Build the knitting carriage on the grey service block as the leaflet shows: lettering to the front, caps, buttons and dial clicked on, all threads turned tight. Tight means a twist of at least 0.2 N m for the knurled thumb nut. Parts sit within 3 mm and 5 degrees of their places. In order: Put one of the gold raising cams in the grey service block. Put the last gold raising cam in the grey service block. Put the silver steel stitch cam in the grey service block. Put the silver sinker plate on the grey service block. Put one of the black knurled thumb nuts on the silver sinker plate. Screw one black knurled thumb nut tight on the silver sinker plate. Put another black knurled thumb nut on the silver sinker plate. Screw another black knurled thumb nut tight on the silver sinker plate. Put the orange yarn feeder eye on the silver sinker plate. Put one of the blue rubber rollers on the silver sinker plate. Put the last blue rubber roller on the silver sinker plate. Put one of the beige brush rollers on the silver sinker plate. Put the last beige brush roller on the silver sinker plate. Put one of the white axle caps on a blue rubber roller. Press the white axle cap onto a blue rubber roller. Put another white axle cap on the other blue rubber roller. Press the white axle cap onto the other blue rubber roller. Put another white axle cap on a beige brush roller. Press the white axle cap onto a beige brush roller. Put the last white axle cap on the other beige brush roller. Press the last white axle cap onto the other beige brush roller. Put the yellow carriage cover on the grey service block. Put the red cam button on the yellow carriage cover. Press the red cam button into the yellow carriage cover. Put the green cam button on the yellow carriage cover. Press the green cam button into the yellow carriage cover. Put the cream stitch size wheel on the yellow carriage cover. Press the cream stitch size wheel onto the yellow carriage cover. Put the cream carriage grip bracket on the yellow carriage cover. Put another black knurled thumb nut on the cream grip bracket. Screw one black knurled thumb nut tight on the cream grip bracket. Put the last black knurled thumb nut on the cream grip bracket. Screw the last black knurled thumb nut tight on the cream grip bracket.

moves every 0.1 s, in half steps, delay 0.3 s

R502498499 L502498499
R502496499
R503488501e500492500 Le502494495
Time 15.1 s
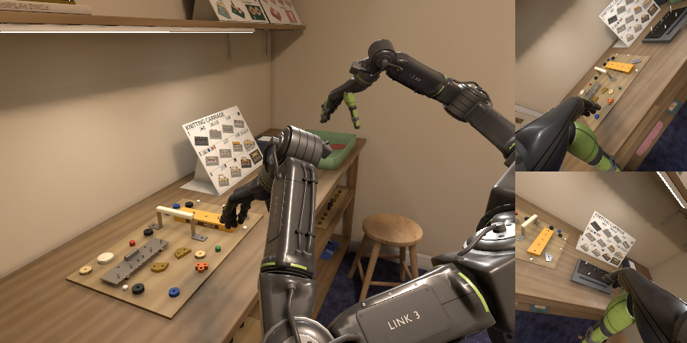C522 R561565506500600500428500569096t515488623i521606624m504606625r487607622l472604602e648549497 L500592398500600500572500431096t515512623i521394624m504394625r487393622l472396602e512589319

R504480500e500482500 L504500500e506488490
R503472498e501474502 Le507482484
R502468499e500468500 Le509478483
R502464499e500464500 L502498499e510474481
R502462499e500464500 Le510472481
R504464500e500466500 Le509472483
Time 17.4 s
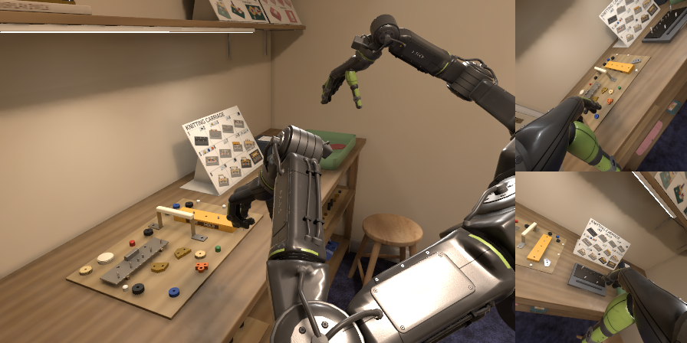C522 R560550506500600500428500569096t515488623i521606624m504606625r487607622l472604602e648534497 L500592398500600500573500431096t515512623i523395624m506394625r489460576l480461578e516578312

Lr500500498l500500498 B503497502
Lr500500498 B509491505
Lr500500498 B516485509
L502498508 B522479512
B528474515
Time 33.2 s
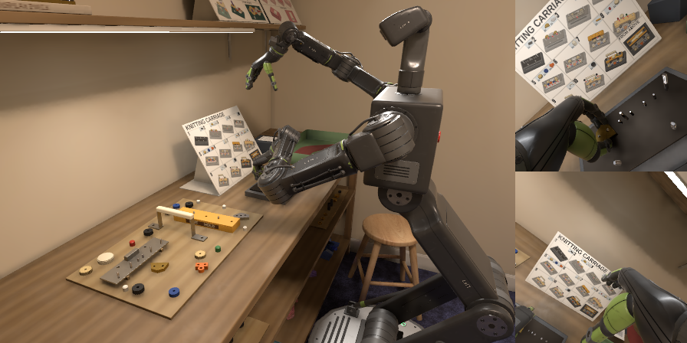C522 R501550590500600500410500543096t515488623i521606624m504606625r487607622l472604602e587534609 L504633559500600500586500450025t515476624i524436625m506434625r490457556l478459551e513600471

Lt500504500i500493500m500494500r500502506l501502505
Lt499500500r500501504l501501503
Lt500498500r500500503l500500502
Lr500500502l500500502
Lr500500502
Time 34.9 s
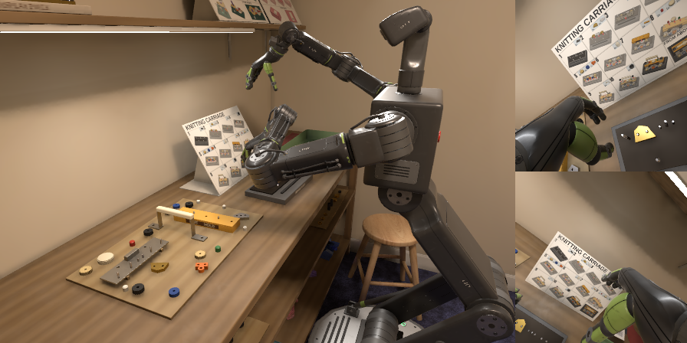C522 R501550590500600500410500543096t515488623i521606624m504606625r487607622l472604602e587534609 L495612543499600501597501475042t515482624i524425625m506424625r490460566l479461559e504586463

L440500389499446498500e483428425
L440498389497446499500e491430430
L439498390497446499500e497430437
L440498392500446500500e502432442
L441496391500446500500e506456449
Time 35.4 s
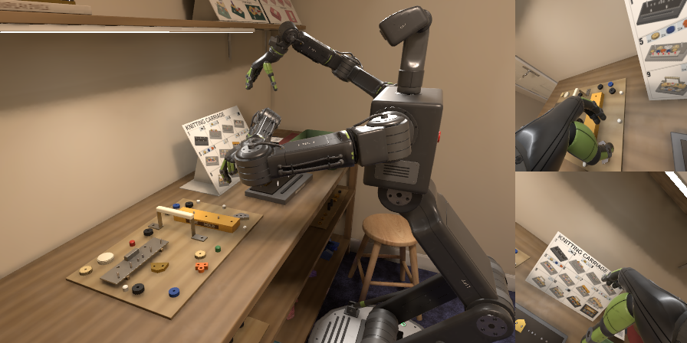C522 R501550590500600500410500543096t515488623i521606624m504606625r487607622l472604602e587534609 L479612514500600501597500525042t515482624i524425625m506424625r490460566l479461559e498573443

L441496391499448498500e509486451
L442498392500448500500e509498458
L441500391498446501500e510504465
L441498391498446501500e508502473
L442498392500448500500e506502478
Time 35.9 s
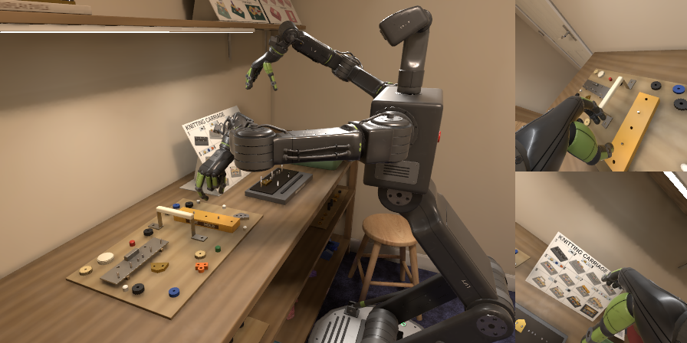C522 R501549590500600500409500543096t515488623i521606624m504606625r487607622l472604602e587534609 L462612484500600501572499569042t515482624i524425625m506424625r490460566l479461559e499560427

L442496392500448500500e503502489
L443498394498446501500e500502500
L443500394498448501500
L453514407498456501500
L467536433498468501500
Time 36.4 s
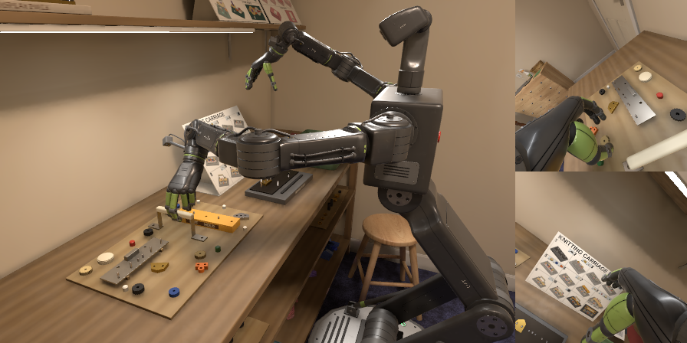C522 R501550590500600500410500543096t515488623i521606624m504606625r487607622l472604602e587534609 L445612455501600502530498595042t515482624i524425625m506424625r490460566l479461559e502560419

L481550465499482503500
L494558485499492503500
L502560499
L504558503498500501500
L504544503
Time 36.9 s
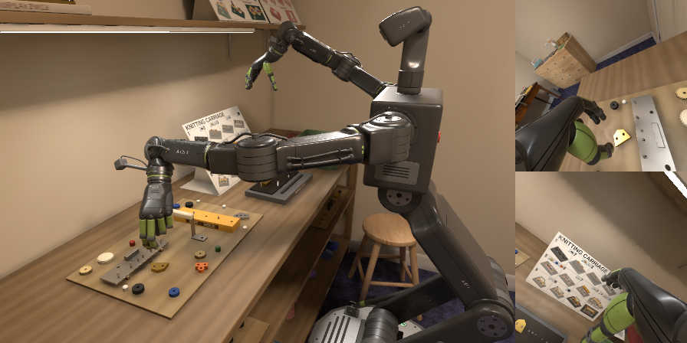C522 R501550590500600500410500543096t515488623i521606624m504606625r487607622l472604602e587534609 L434620434501600502494498600042t515482624i524425625m506424625r490460566l479461559e500564423

L503520501
hold
hold
hold
hold
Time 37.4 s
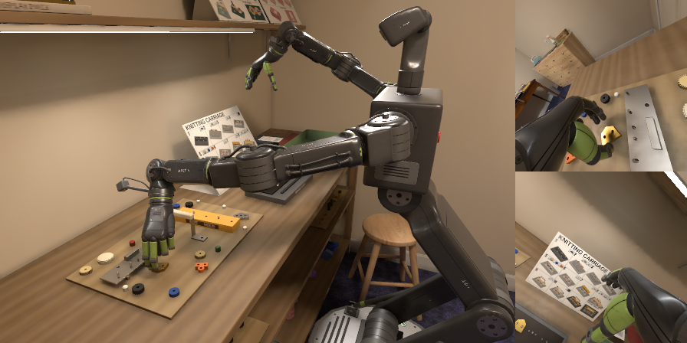C522 R501550590500600500410500543096t515488623i521606624m504606625r487607622l472604602e587534609 L434633433500600501493499600042t515482624i524425625m506424625r490460566l479461559e500571426

L504496503
hold
L504496503
hold
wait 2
L502506499500502500500
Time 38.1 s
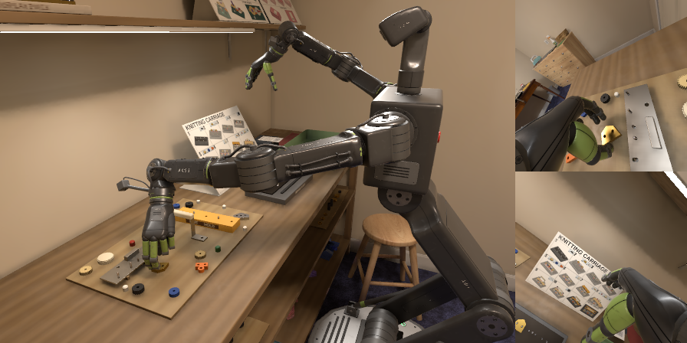C522 R501550590500600500410500543096t515488623i521606624m504606625r487607622l472604602e587534609 L434633434500600501493499600042t515482624i524425625m506424625r490460566l479461559e500571426

L503516498498504501500
L503520498
L502518499e500504509
L503514501
L503506501
L503504501
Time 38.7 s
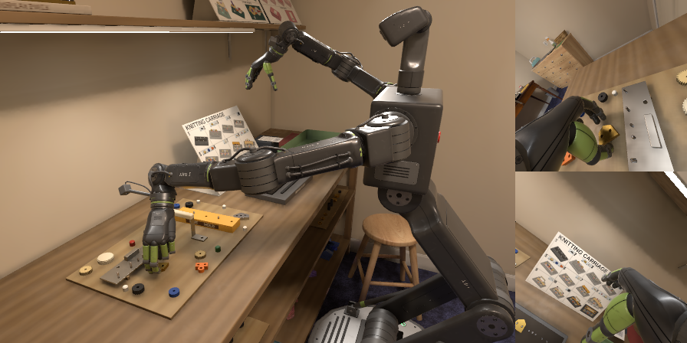C522 R501550590500600500410500543096t515488623i521606624m504606625r487607622l472604602e587534609 L434637433500600501495499600042t515482624i524425625m506424625r490460566l479461559e501572426

hold
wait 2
L503500501m500501500
L503498501
hold
hold
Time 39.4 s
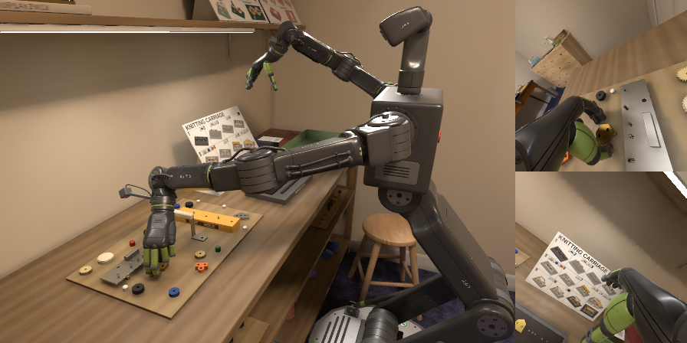C522 R501550590500600500410500543096t515488623i521606624m504606625r487607622l472604602e587534609 L434638433500600501495499600042t515482624i524425625m506424625r490460566l479461559e500572427

Lt500495500i500505500m500505500
hold
Lm500505500
Lt500495500i500505500m500505500
Lm500505500
Lt500495500i500505500m500505500
Lt500495500i500505500m500505500
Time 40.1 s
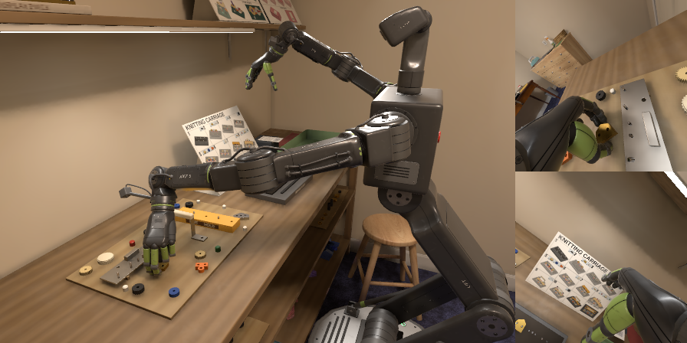C522 R501550590500600500410500543096t515488623i521606624m504606625r487607622l472604602e587534609 L434638434500600501495499600033t515478624i524430625m506430625r490460566l479461559e500572427

Lt500497500i500505500m500500499
Lt500499500i499505500m500499500
Lt500493499i499501500m500503499
Lt501487497i499504499m500506499r500500498l500499498
Lt502481495i499506497m500509497r500500497l501500497
Li499507497
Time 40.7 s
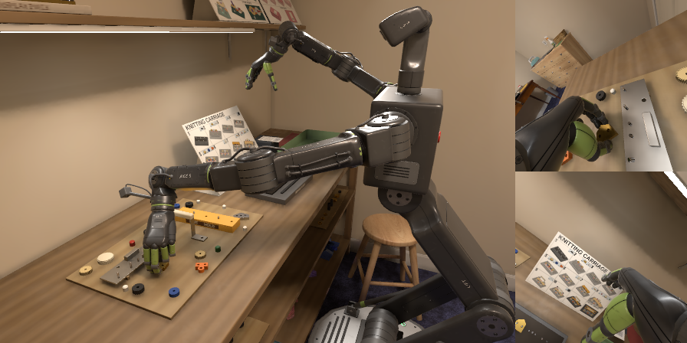C522 R501549590500600500410500543096t515488623i521606624m504606625r487607622l472604602e587534609 L434638434500600501495499600026t515476625i524436626m506434625r490460566l479461559e500572427

Lt501481495i499508497m499509497r500500497l501499497
Lt501482495r500500497l501499497
hold
Lm500509497r500500497l500500498
L503478501
L502440499r500499497l500500498
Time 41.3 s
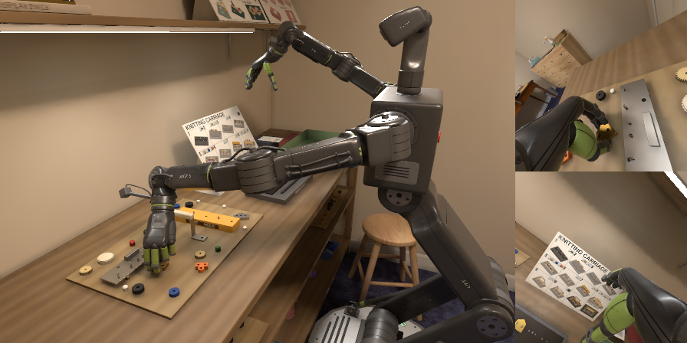C522 R501550590500600500410500543096t515488623i521606624m504606625r487607622l472604602e587534609 L434638434500600501495499600023t515474625i524436625m506435625r490460561l479460555e500572427

L504410503
L509400511500504500500
L521416534500514500500i498508498r499499499l500499499
L538438568500528500500e503470485
L553466594500538500500e501480493
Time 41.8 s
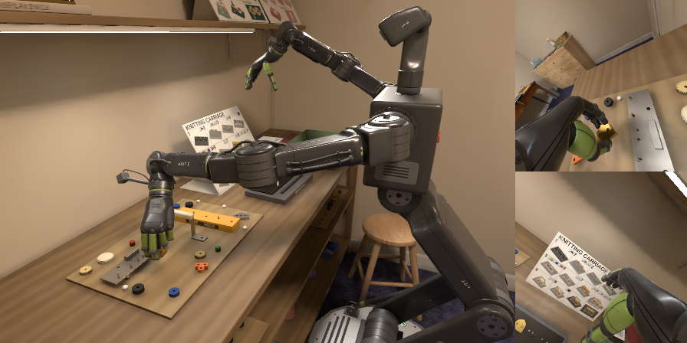C522 R501550590500600500409500543096t515488623i521606624m504606625r487607622l472604602e587534609 L434625434499600501495499600023t515474624i524436625m506435626r490459557l479460552e501568424

L560486608500542500500r500499499l500499499e497490506
L564496611499544498500e494488517
Re500498500 L564496611502544499500e491480528
L562498612502544499500e491470537
L565500613501546497500e488480548
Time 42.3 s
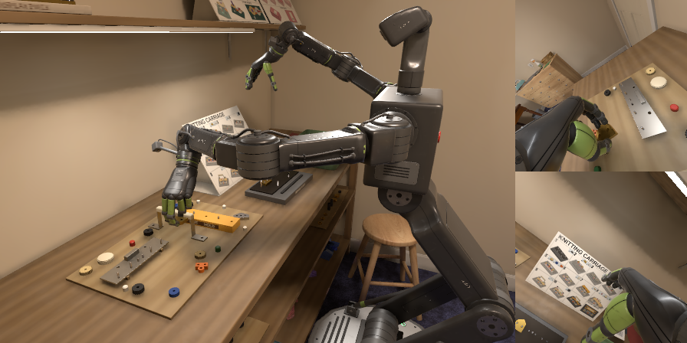C522 R501550590501600500410500543096t515488623i521606624m504606625r487607622l472604602e587534609 L446614455499600500526500597023t515474624i524436625m506435626r490458556l478459551e501561420

L564496611499546498500e489488554
L561496610502544499500e490494556
L565500608502544499500e491502562
L564494611502546499500e493496570
L563500609500546500500e497496573
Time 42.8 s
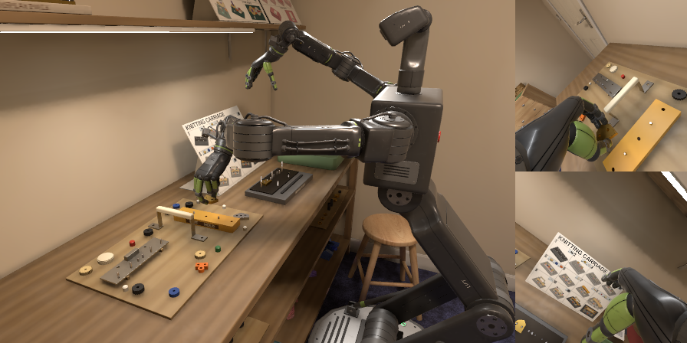C522 R501550590500600500410500543096t515488623i521606624m504606625r487607622l472604602e587533609 L463614485499600500564501577023t515474624i524436625m506435626r490457556l478458551e499555431

L560498608500546500500e501496575
L563496609502546499500e504498578
L562496607503544501500e508500576
L561498606501544502500e512500576
L563498609502546499500e518502582
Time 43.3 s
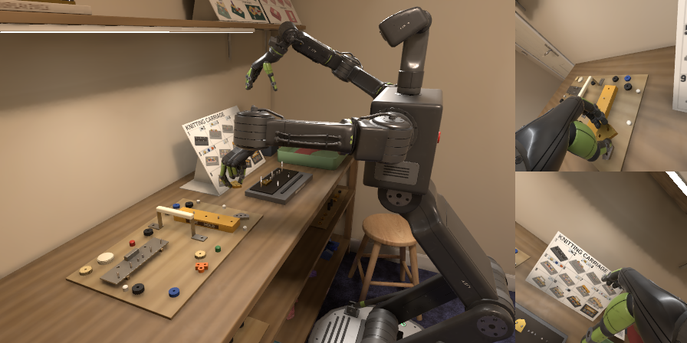C522 R501550590500600500410500543096t515488623i521606624m504606625r487607622l472604602e587534609 L480614516499600500590501543023t515474624i524436625m506435626r490457556l478458551e498555449

L562496607502546499500e521500575
L562496607503546501500e525508573
L560496608501544502500e528514571
L560496608500544500500e533514571
L560496608503546501500e535534570
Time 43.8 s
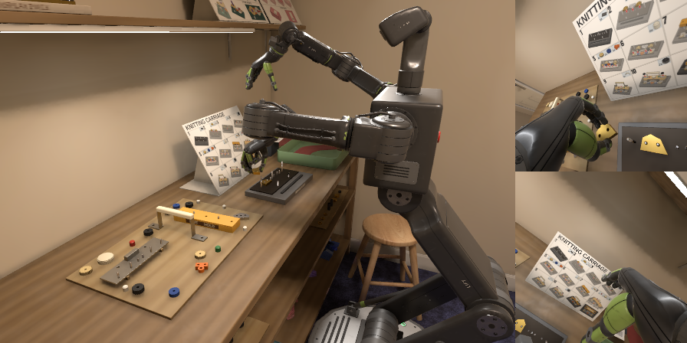C522 R501550590500600500410500543096t515488623i521606624m504606625r487607622l472604602e587534609 L497614546500600500600500502023t515474624i524436625m506435626r490457556l478458551e502554470

Re498500501 L562498607503546501500e539544565
L553510592503540501500
L540530567503530501500e534540545
L523548537503518501500e524554526
L510558513e514556508
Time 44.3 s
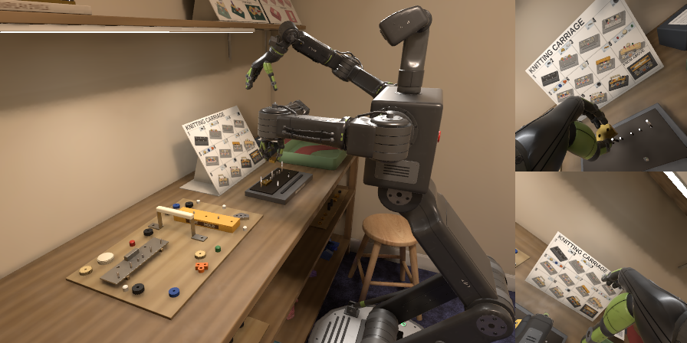C522 R501550591500600500410500543096t515488623i521606624m504606625r487607622l472604602e587533609 L514614575499600500592500461023t515474624i524436625m506435626r490457556l478458551e512561490

L501548497502500499500e507544501
Le503524496
L500502496t500483496m500510496
hold
L501498497
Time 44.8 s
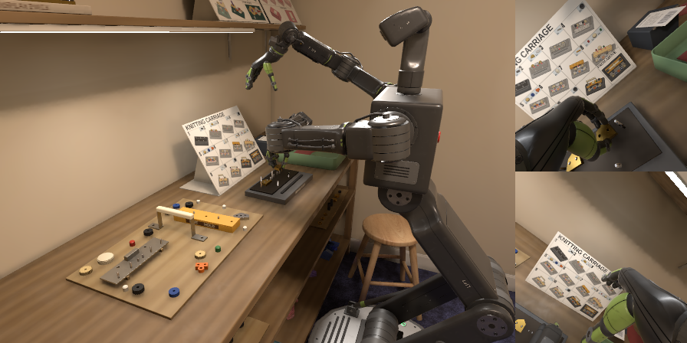C522 R501550590500600500410500543096t515488623i521606624m504606625r487607622l472604602e587534609 L518627583500600500587500451023t515474624i524436625m506435626r490457556l478458551e517572496

hold
hold
L497498495
hold
L500498496
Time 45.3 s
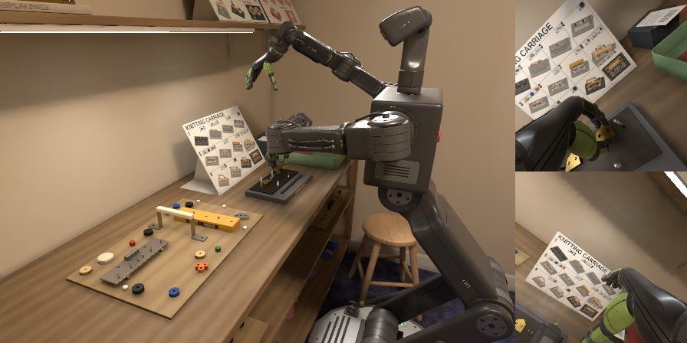C522 R501550590500600500410500543096t515488623i521606624m504606625r487607622l472604602e587534609 L518627583500600501587501451023t514474625i524437625m507435626r490457556l478458551e517573496

hold
hold
L502502499500496500500t502482495i499507498
L503508501500494500500
L504510500
L501510497
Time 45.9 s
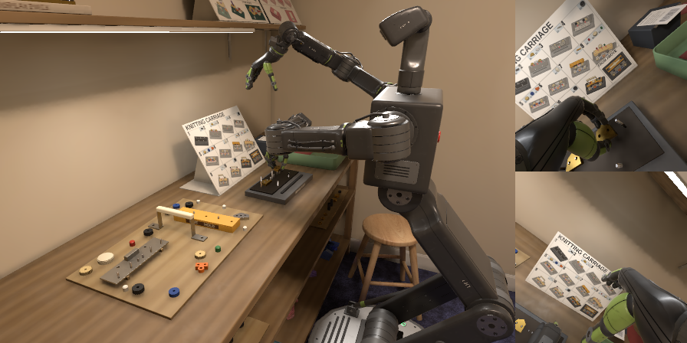C522 R501550590500600500410500543096t515488623i521606624m504606625r487607622l472604602e587534609 L517627582500600501587501451023t514474625i524437625m507435626r490457556l478458551e517574495

L501504497
hold
hold
hold
hold
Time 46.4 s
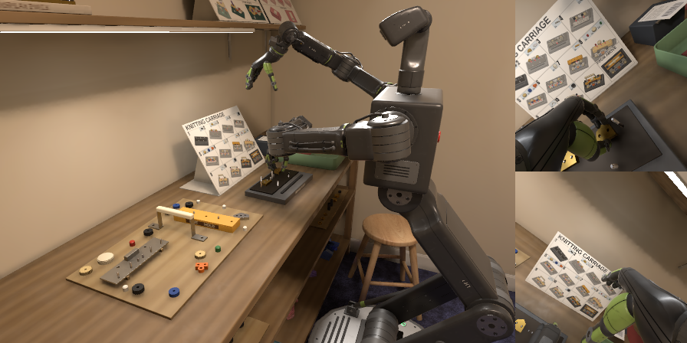C522 R501550590500600500410500543096t515488623i521606624m504606625r487607622l472604602e587534609 L518630583500600501588500453023t514474625i524436625m507435626r490457556l478458551e518575496

hold
hold
L503502498t503483496m499511496
L503506498e505514502
L502510499e507522501
L502512499e507522501
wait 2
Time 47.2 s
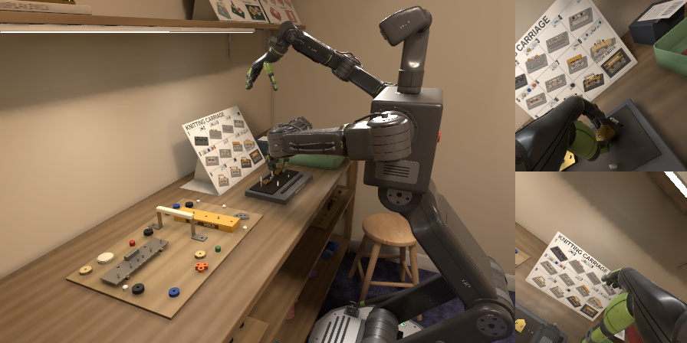C522 R501550590500600500409500543096t515488623i521606624m504606625r487607622l472604602e587534609 L518631583500600501588501453023t515474625i524437625m506436625r490457556l478458551e519576496

hold
Lt501491498i500504499m500505498
Lt501500500i500500501m500501500
Lt500502500i500498500m500498500
Lt500504500i500496500m500496500
Lt500507499i500490499m500491499r500501502l500501501
Lt500506500m500491500r500503503l500502505
L500498496t500502500i500494500m500494500r500502506l500501504
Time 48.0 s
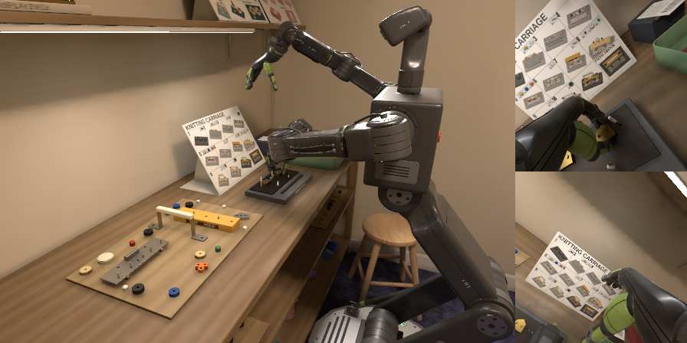C522 R501550590500600500410500543096t515488623i521606624m504606625r487607622l472604602e587534609 L518632583500600501588501453026t515476625i524436626m506434626r490457556l478458551e519579496

Lm500499500r500501504l501502504
Lr500500503l501501504
Lr500500502l501501504
Lt500499500r500500502
Lr500500502
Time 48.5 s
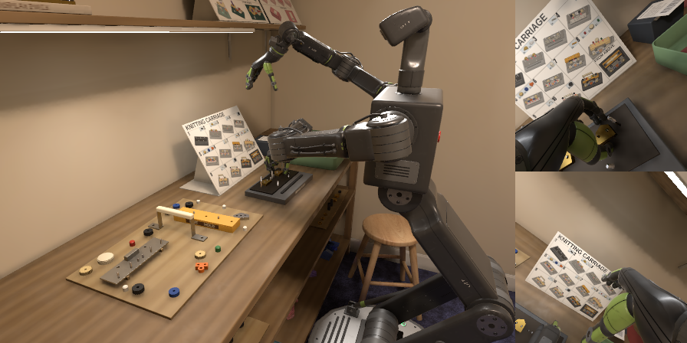C522 R501550590500600500410500543096t515488623i521606624m504606625r487607622l472604602e587534609 L518633583500600501588501453041t515482625i524426625m506425625r490460561l478460555e519579496

L501484497r500500502l500500501
L501460497t501499499r500500502
L500440496
L497432490500502500500
L488440466500510500500
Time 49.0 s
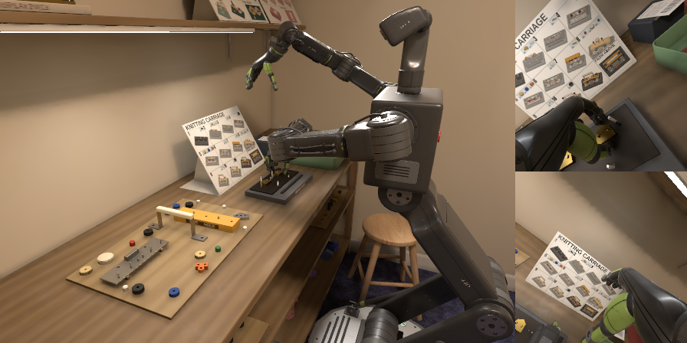C522 R501550590500600500410500543096t515488623i521606624m504606625r487607622l472604602e587534609 L518632583500600501588501453040t515481625i524426625m506426625r490460564l479461559e519579496

L474458430500520500500t500501501e444480428
L462476402500528500500e432486394
L457490391500534500500
L456498385499536498500
L456500385499536498500
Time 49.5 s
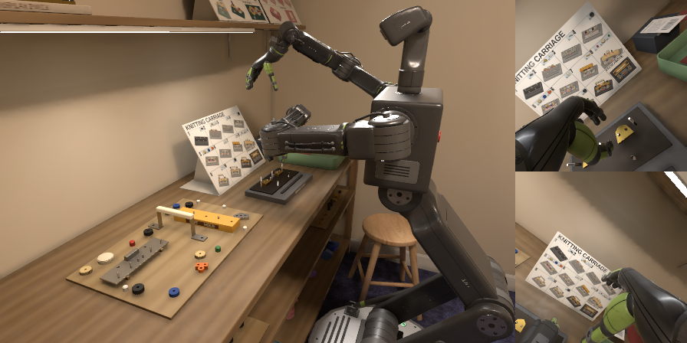C522 R502550591500600500410500543096t515488623i521606624m504606625r487607622l472604602e587534609 L515617576499600501585501447039t515480624i524426625m506426625r490460566l479461559e511572488

L456498385499534498500
L457498386499534498500e489488357
L457498386500536500500
L455498386500536500500
L456500387499534498500
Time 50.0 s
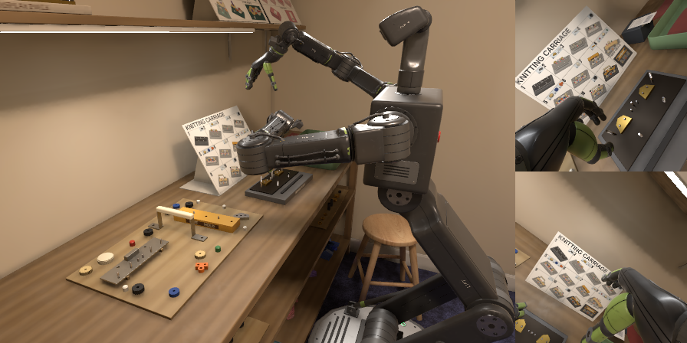C522 R501550590500600500410500543096t515488623i521606624m504606625r487607622l472604602e587534609 L502616546500600501563501423040t515481625i524426625m506426625r490460566l479461559e499572451

L455500386498534501500
L457506394498532501500
L464518410500528500500
L476536436500520500500
L488550466498512501500
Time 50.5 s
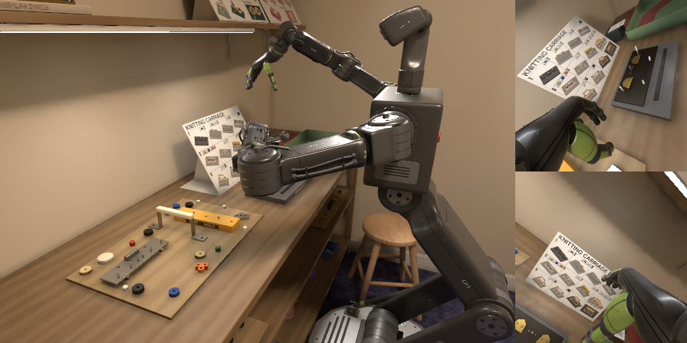C522 R501550590500600500409500543096t515488623i521606624m504606625r487607622l472604602e587534609 L490616515499600500535501406040t515481625i524426625m506426625r490460566l479461559e503569416

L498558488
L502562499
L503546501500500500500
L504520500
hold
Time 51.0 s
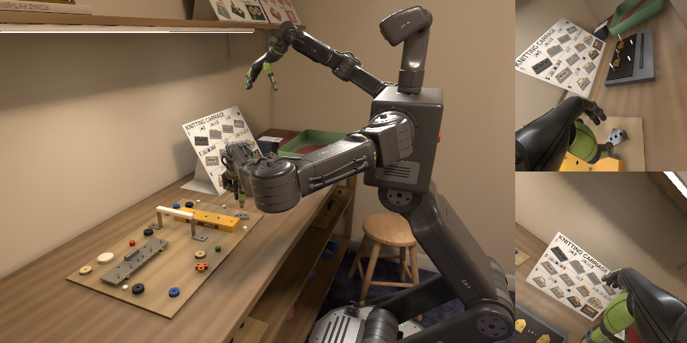C522 R501550590500600500410500543096t515488623i521606624m504606625r487607622l472604602e587534609 L484627500500600500519500402040t515481625i524426625m506426625r490460566l479461559e509572405

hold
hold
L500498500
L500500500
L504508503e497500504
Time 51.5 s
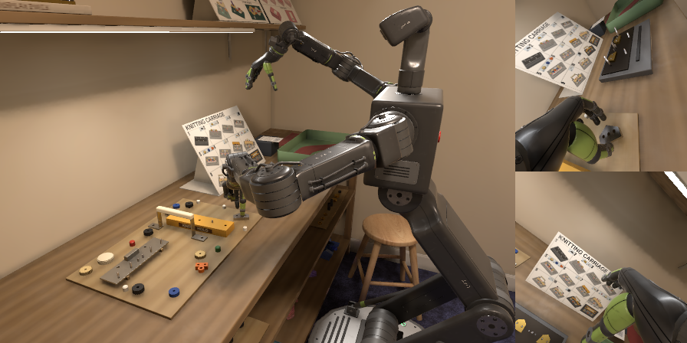C522 R501549590500600500409500543096t515488623i521606624m504606625r487607622l472604602e587534609 L484633500500600500519500402040t515481625i524426625m506426625r490460566l479461559e510574405

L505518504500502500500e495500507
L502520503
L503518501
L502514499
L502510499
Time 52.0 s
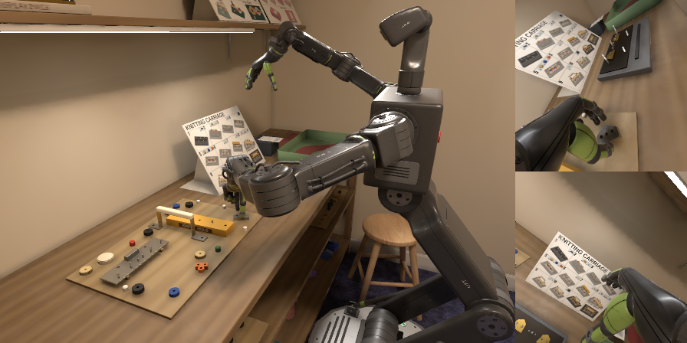C522 R501550590500600500410500543096t515488623i521606624m504606625r487607622l472604602e587534609 L484636501500600500518500402040t515481625i524426625m506426625r490460566l479461559e509574406

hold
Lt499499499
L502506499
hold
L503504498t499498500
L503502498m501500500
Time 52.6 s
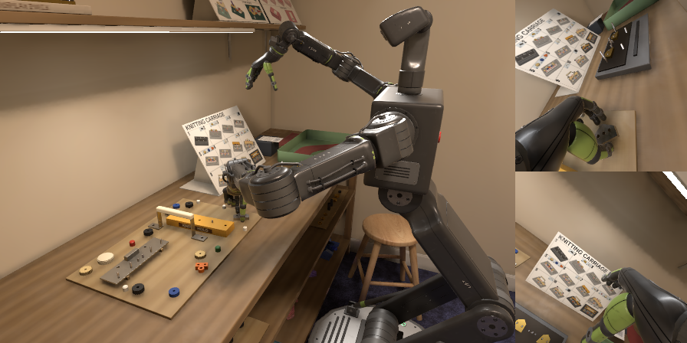C522 R501549590500600500410500543096t515488623i521606624m504606625r487607622l472604602e587534609 L484638501500600500518500402040t515481624i524426625m506426625r490460566l479461559e509576406

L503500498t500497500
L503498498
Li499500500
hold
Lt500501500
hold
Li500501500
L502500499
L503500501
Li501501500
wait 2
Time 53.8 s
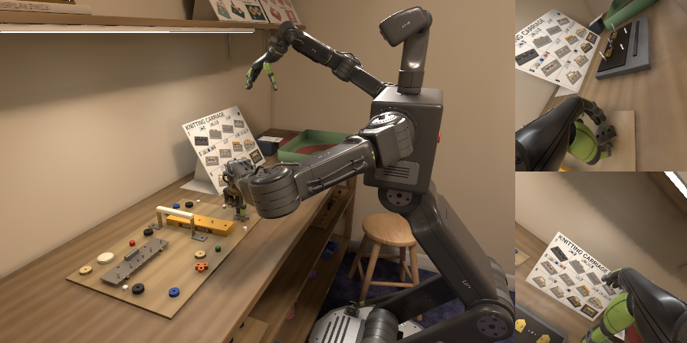C522 R501549590500600500410500543096t515488623i521606624m504606625r487607622l472604602e587534609 L484638501500600500518500402039t515480624i523426625m507426625r490460566l479461559e509576406

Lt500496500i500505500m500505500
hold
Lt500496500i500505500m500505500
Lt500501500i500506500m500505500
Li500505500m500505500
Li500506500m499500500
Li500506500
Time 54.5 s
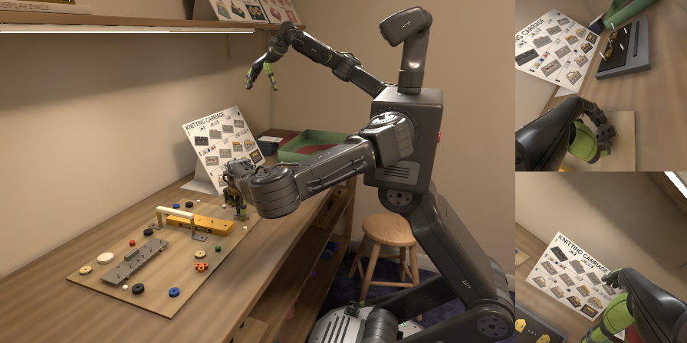C522 R501550590500600500410500543096t515488623i521606624m504606625r487607622l472604602e587534609 L484638501500600500518500402031t515478624i524431626m507431625r490460566l479461559e509576406

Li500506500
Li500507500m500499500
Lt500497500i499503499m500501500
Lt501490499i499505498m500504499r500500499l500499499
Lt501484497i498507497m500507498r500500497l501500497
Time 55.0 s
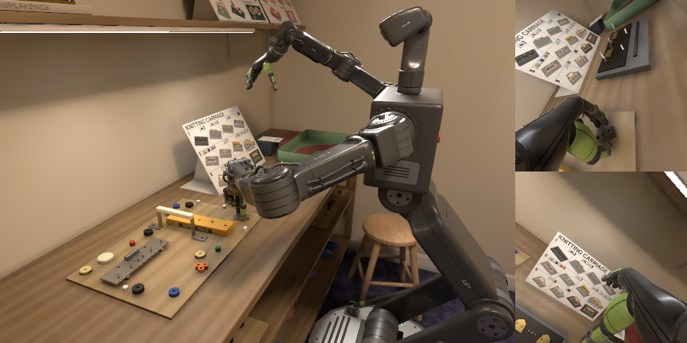C522 R501550590500600500410500543096t515488623i521606624m504606625r487607622l472604602e587534609 L484638501500600500518501402030t515480624i524437626m506432625r490460566l479461559e509576406

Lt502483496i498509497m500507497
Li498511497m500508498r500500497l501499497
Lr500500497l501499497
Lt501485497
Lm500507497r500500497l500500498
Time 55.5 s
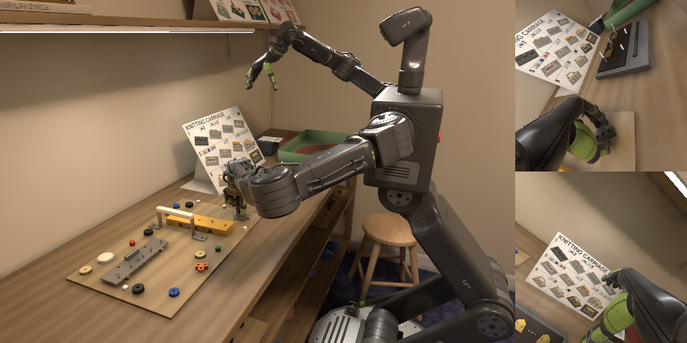C522 R501550590500600500410500543096t515488623i521606624m504606625r487607622l472604602e587534609 L484638501500600500518500402025t515477624i524438626m506434625r490460563l479461557e509576406

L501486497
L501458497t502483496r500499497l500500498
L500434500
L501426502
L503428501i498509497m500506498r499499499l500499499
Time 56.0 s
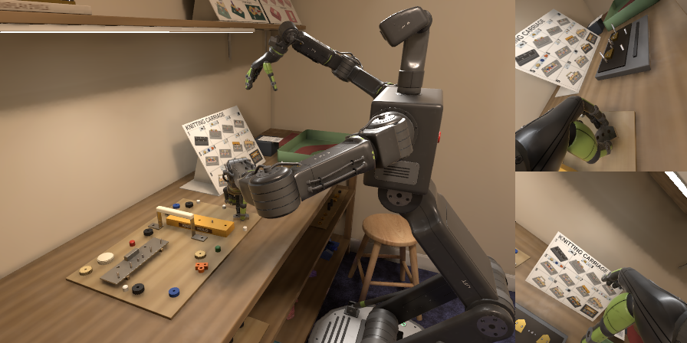C522 R501550590500600500410500543096t515488623i521606624m504606625r487607622l472604602e587534609 L484637501500600500518500402025t514478624i524439626m506435625r490460559l479460554e509575406

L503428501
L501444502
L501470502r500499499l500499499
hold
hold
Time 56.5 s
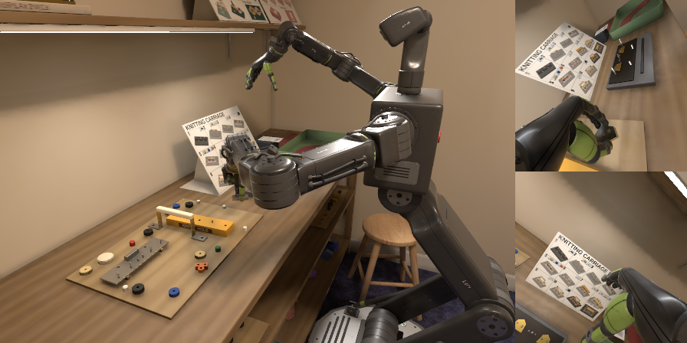C522 R501549590500600500409500543096t515488623i521606624m504606625r487607622l472604602e587534609 L484618501500600500518500402025t515477624i524439626m506435625r490459557l478459552e509569404

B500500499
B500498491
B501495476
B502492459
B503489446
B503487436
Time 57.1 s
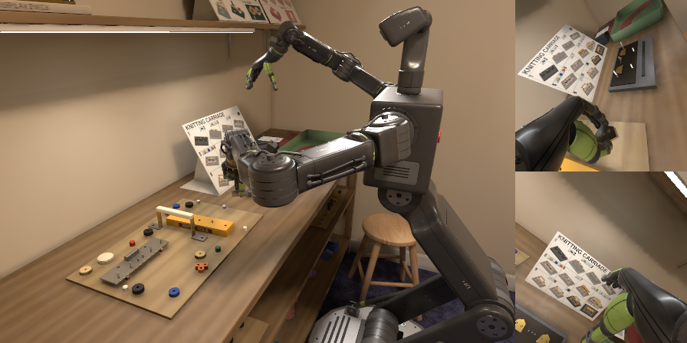C522 R502549591501600500410500543096t515488623i521606624m504606625r487607622l472604602e588534609 L484616502500600500517500402025t515477624i524439626m506435625r490458556l478458551e508568406

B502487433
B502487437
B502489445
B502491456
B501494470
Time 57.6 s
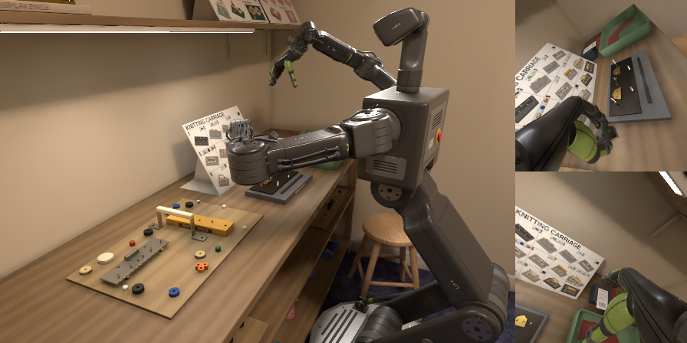C522 R527550618501600500421501561096t515488623i521606624m504606625r487607622l472604602e615534617 L491617534500600500497500400025t515477624i524439626m506435625r490458556l478458551e495568434

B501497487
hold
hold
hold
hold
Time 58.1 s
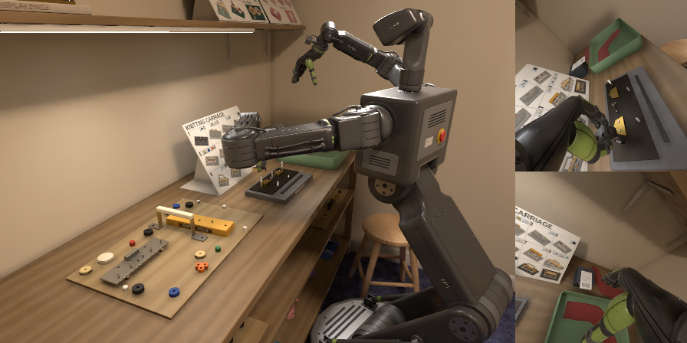C522 R548550632500600500430500572096t515488623i521606624m504606625r487607622l472604602e634534619 L500616554500600500483500402025t515477624i524439626m506435625r490458556l478458551e489568455

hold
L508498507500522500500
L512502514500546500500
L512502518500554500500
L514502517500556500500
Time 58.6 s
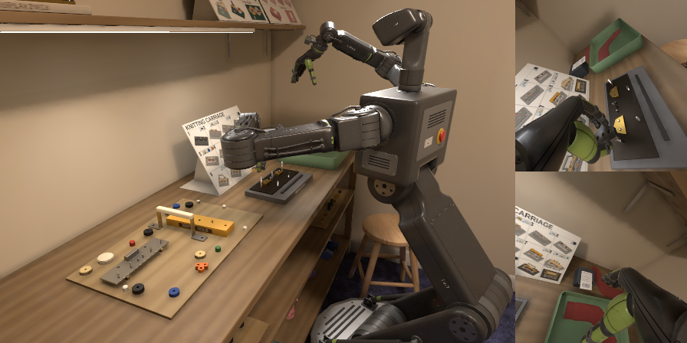C522 R547550631500600500430500571096t515488623i521606624m504606625r487607622l472604602e634534619 L500616554500600500483500401025t515477624i524439626m506435625r490458556l478458551e489568455

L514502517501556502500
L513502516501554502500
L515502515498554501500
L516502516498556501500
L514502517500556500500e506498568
